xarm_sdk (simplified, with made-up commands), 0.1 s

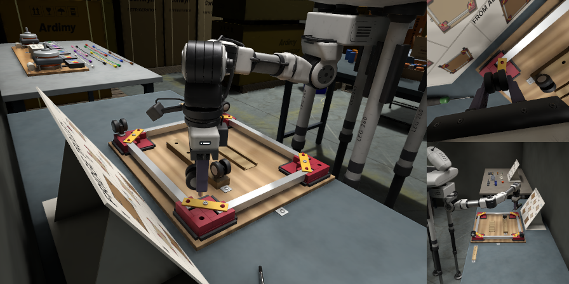R 757 335 103, 0 0 -100, -25 -97 0, 37. Base. Camera 917 778 420, -34 -83 -45, -93 36 5
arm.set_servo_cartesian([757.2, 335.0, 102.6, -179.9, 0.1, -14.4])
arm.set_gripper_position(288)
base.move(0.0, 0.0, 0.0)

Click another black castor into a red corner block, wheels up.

arm.set_servo_cartesian([762.6, 356.5, 100.6, -179.9, 0.1, 6.6])
arm.set_gripper_position(212)
